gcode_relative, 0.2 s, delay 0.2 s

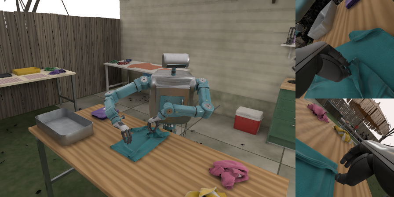R 600 -301 888, 25 24 -94, 67 66 34, 29, tips 15 25 124, 21 68 125, 4 69 125. L 409 -141 866, 0 0 -100, 11 99 0, 0, tips 15 -42 123, 21 -56 125, 4 -55 124. Base. Camera 1657 -106 1576, -94 -6 -34, -7 100 2

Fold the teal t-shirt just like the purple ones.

T1 G91 G1 X0.0 Y0.0 Z0.0 A0.0 B0.0 C0.0 S28.4
T2 G91 G1 X-18.9 Y-7.4 Z-0.8 A0.1 B-0.3 C2.4 S0.0
